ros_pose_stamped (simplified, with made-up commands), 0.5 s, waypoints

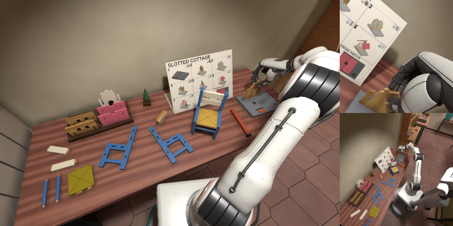R 660 -437 150, 14 2 -99, 96 23 14, 15, tips 21 48 176, 34 85 178, 9 85 178, -14 57 91, -30 56 84. Base. Camera 17 146 726, 63 -6 -78, -10 -99 0
pose: {position: {x: 0.6597, y: -0.4367, z: 0.1496}, orientation: {x: 0.617, y: 0.784, z: 0.049, w: 0.049}}
gripper: {position: 0.0152}
thumb: {thumb_x: 0.0214, thumb_y: 0.0482, thumb_z: 0.1764}
index: {index_x: 0.0337, index_y: 0.0846, index_z: 0.1778}
middle: {middle_x: 0.0091, middle_y: 0.0847, middle_z: 0.1781}
ring: {ring_x: -0.0137, ring_y: 0.0573, ring_z: 0.0906}
little: {little_x: -0.0304, little_y: 0.0556, little_z: 0.0835}
base: {forward: 0.0000, left: 0.0000, turn_left: 0.000}

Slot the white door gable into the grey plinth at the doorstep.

pose: {position: {x: 0.6590, y: -0.4371, z: 0.1724}, orientation: {x: 0.617, y: 0.784, z: 0.049, w: 0.049}}
gripper: {position: 0.0176}
thumb: {thumb_x: 0.0214, thumb_y: 0.0462, thumb_z: 0.1764}
index: {index_x: 0.0337, index_y: 0.0866, index_z: 0.1778}
middle: {middle_x: 0.0091, middle_y: 0.0872, middle_z: 0.1781}
ring: {ring_x: -0.0137, ring_y: 0.0573, ring_z: 0.0934}
little: {little_x: -0.0299, little_y: 0.0559, little_z: 0.0844}
